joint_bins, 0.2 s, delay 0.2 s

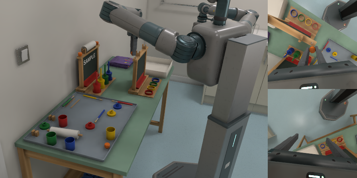R joints 104 75 -90 131 -79 97 -123, 423 -385 1110, 1 0 -100, 0 100 0, 128. L joints 107 23 -108 97 105 -78 140, 610 76 1074, 0 1 -100, -94 33 0, 28. Torso joints 771. Base. Camera -665 1206 1671, 66 -60 -46, -65 -76 6

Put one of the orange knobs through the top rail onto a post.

128 128 128 128 128 128 128 255 128 126 128 128 128 128 130 37 128 128 128 128
